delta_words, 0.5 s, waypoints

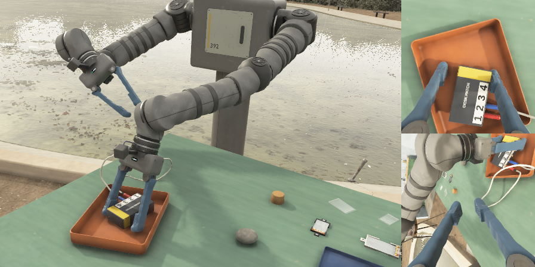R -173 317 915, 71 56 -43, -67 73 -17, 26. L -151 510 687, -25 90 -36, -81 1 59, 82. Camera 533, 2 39 92, 100 -6 0

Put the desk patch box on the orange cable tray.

R right 0 L right 6 up 59 away 10 tipaway 0 open 1
